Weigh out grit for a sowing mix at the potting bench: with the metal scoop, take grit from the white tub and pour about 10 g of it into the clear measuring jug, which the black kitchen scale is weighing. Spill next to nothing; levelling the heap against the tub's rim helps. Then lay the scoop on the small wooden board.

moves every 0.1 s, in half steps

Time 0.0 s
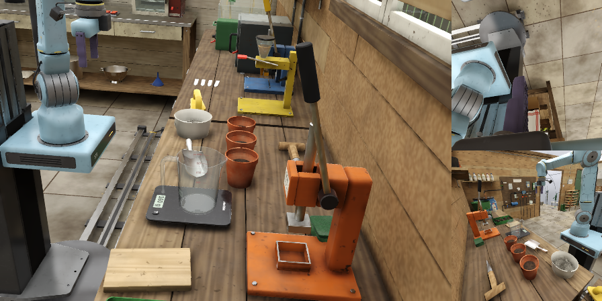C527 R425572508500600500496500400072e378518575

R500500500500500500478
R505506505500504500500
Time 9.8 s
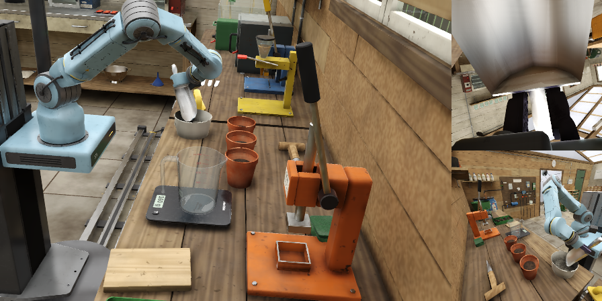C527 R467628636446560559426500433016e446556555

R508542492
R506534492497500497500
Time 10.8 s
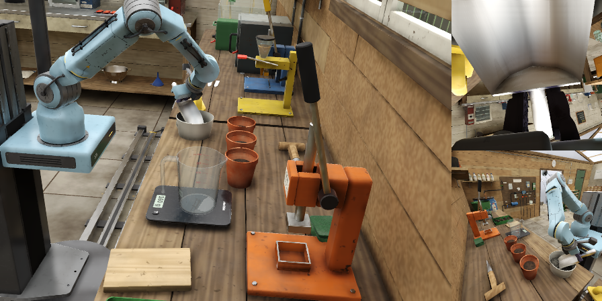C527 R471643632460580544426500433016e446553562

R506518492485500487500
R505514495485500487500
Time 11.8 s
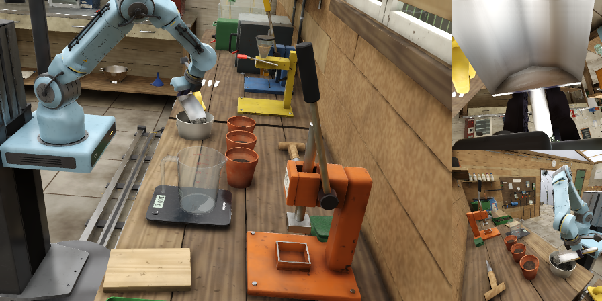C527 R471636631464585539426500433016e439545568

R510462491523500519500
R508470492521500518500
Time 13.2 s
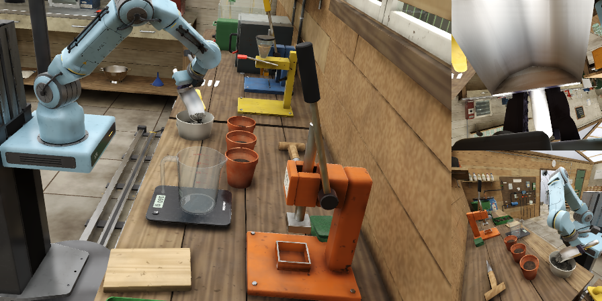C527 R470630632459580544426500433016e440547562

R484520518473500474500
R485520516471500474500
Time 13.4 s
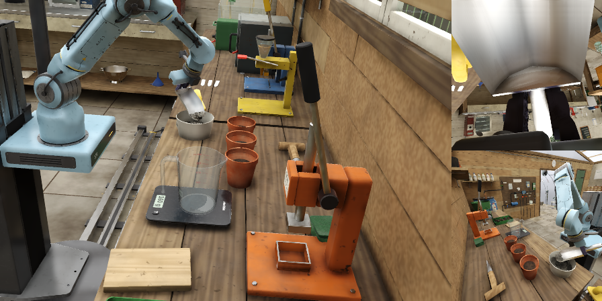C527 R469632633466586538426500433016e436542569

R487522513472500476500
R488524511473500476500
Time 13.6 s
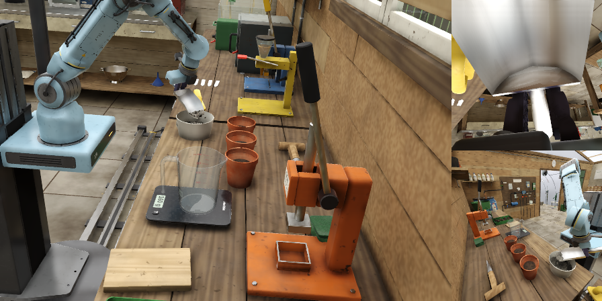C527 R467635635476593526426500433016e433539575

R492524508473500474500
R492524508471498474500
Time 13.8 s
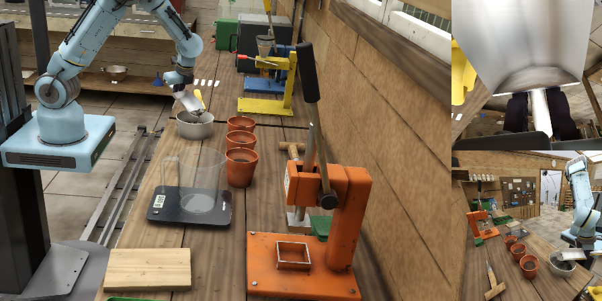C527 R466637636483597519426501433016e430536582

R495524505472500476500
R497524503472500476500
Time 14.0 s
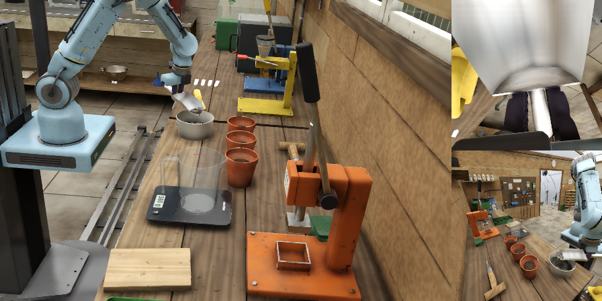C527 R466640637494600506426500433016e427534589

R498524500471500474500
R500524498471500474500e482500560
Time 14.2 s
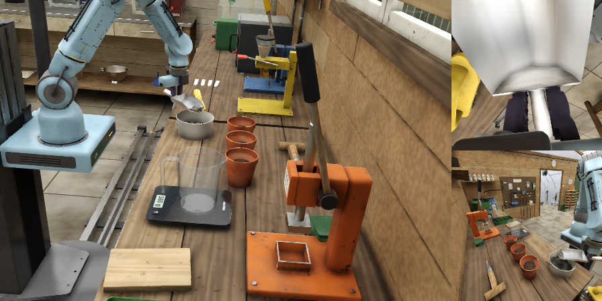C527 R466643637505600495426500432016e425534597

R503520495472500476500e483502558
R504516493473500476500
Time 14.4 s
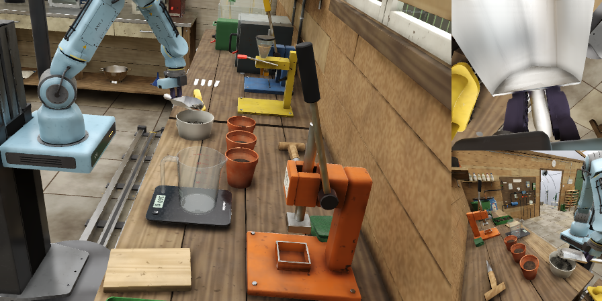C527 R466645636511599487426500432016e423534603

R503514495473500476500
R503508495472500476500
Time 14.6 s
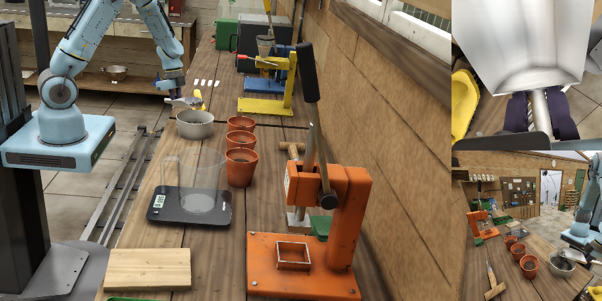C527 R467647636522594476426500432016e421535609

R503500497472500476500
R502496500478500479500
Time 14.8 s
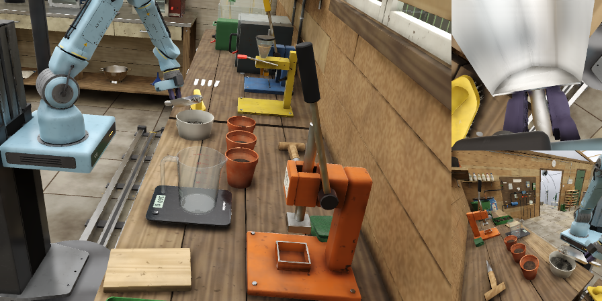C527 R467646636531589467427500432016e419535616

R501496498484500485500
R501498498
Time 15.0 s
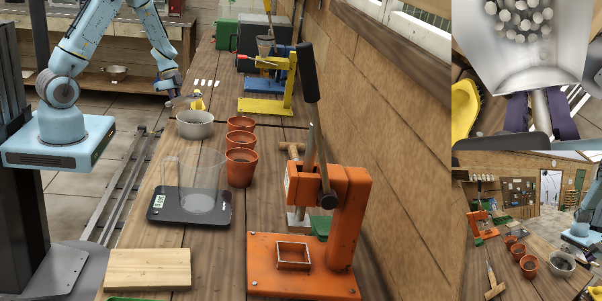C527 R467646635535586462427500432017e418536619

R502500500497500497500
hold
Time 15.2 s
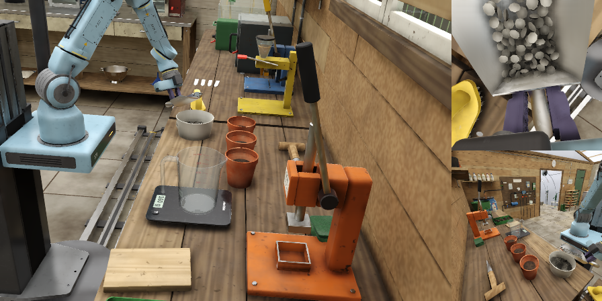C527 R467646635535585462426500432017e417536620

hold
hold
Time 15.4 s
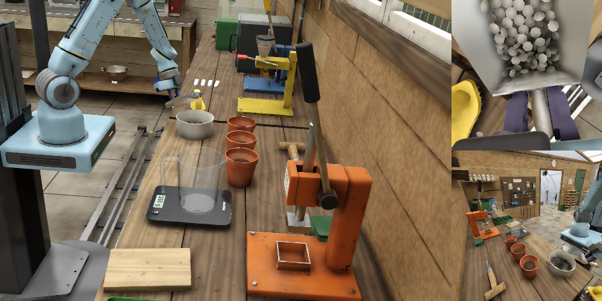C527 R467646635536585462427500432017e417536620

hold
hold
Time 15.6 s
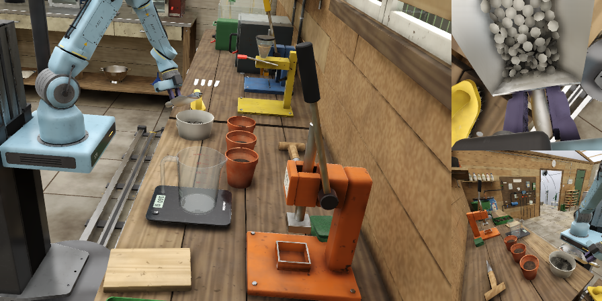C527 R467646635535585462427500432016e417536620

hold
R500492490
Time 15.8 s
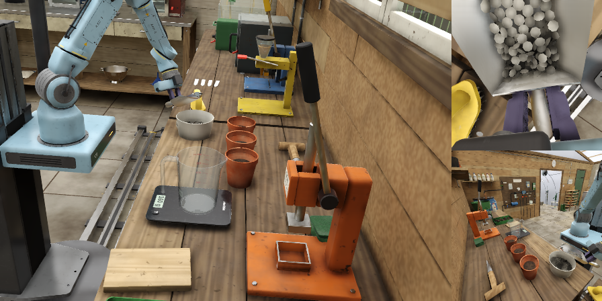C527 R467646635535585462427500432016e417536620

R498484476500500502500
R497470455500498502500
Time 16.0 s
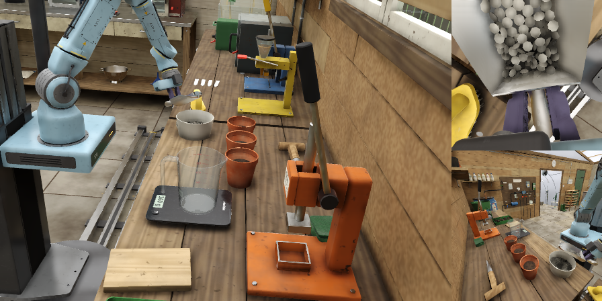C527 R467645633535586462427500432016e416535618

R499460436502496501500
R498452414505494503500
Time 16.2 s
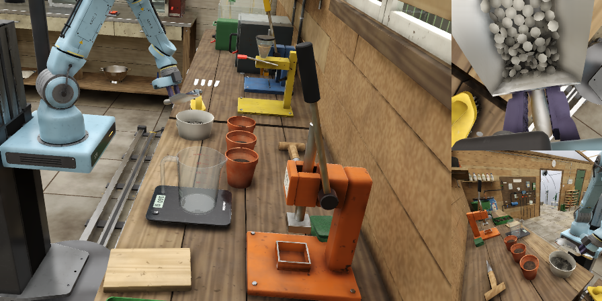C527 R467639624535587464428500430016e413531612

R498452398505494505500
R497460387503494505500
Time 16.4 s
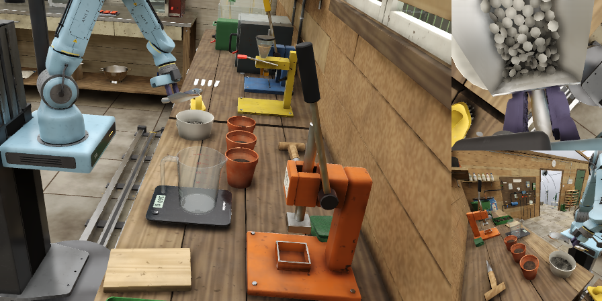C527 R467634612534588467430500429016e408527604

R499470385503494503500
R499476379503492503500
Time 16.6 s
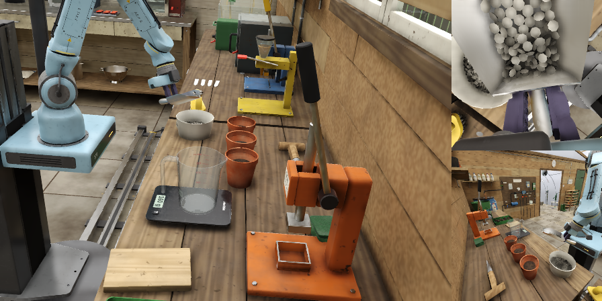C527 R467631599534589469432500427016e403524596

R497478377505492505500
R497482379505494505500
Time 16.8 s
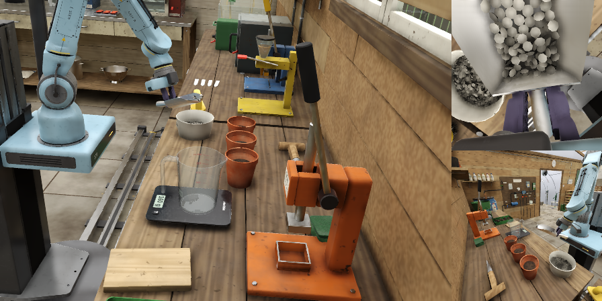C527 R466630589533590471434500425016e399522590

R500482381503494503500
R499484385503492503500
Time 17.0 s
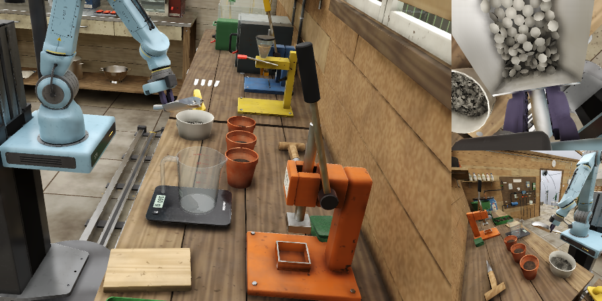C527 R466628572532591474436501423016e396521585

R498486389503492503500
R498488391503494503500
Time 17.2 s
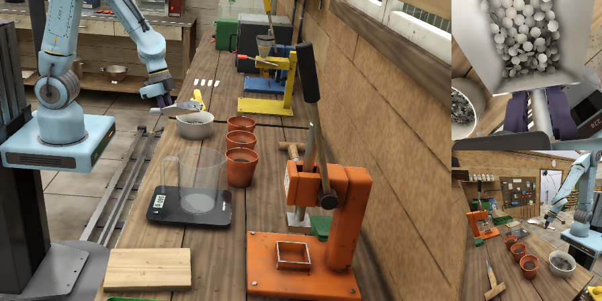C527 R466626560531592476438501421017e395520581

R501490395503494503500
R501490393503492503500
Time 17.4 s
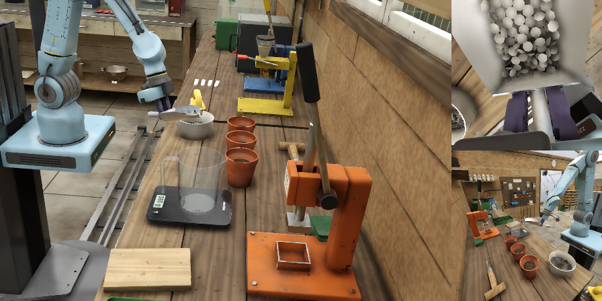C527 R466626552531593478439501420017e395521577

R500488391503492503500
R498486389503492505500
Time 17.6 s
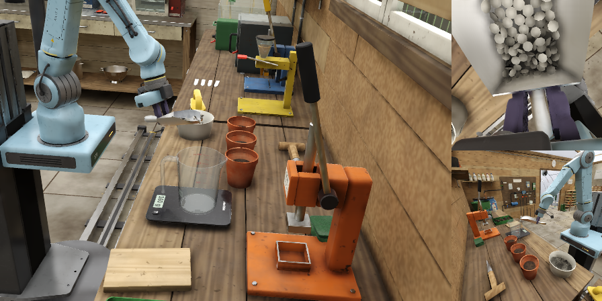C527 R466624537530594481442502418017e396521572

R497482387502492508500
R498480389504494509500
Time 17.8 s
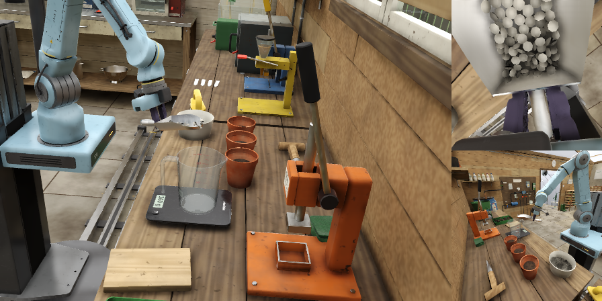C527 R466623527528594482444501417017e397522567

R497478410506494515500
R496476433508496523500
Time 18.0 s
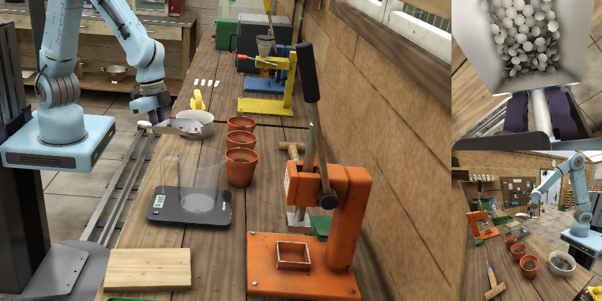C527 R465620515521597486446500416017e399524561

R498474459508498533500
R499474478510500541500
